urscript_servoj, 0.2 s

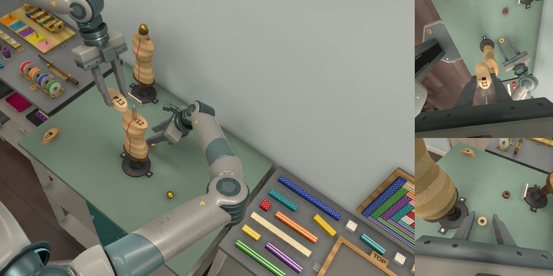R joints 87 22 -102 75 -54 58 -68, 659 25 57, -18 58 -80, 95 30 0, 48. L joints 126 32 -105 104 -48 70 147, 531 48 353, -6 -37 -93, 99 -14 -1, 42. Torso joints 660. Base. Camera 51 -503 1199, 52 27 -81, 60 -79 13
servoj([1.5170, 0.3770, -1.7848, 1.3055, -0.9453, 1.0047, -1.1930]) # right
rq_move(159) # right
servoj([2.1917, 0.5650, -1.8303, 1.8123, -0.8395, 1.2205, 2.5622]) # left
rq_move(172) # left
set_torso([0.660])
set_base([0.000, 0.000, 0.0000])

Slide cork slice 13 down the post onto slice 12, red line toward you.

servoj([1.5173, 0.3772, -1.7849, 1.3064, -0.9454, 1.0044, -1.1923]) # right
servoj([2.2087, 0.4810, -1.8618, 1.7540, -0.8595, 1.1572, 2.6975]) # left
rq_move(177) # left
